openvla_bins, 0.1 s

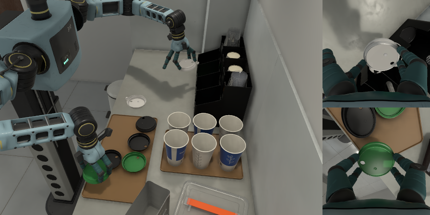R -219 204 895, 0 74 67, 79 41 -45, 70, tips 19 -44 131, 19 43 131, -19 43 131, -19 -43 131. L 104 -217 1301, 19 75 63, 84 -46 30, 112, tips 18 52 131, 19 -92 115, -19 -31 132, -19 59 131. Base. Camera 855, 0 -74 -67

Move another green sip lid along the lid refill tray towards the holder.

128 128 128 128 128 128 127 128 128 128 128 128 128 128 128 128 128 128 128 129 130 122 130 140 135 255 128 128 128 128 128 128 128 128 128 128 128 128 128 128 128
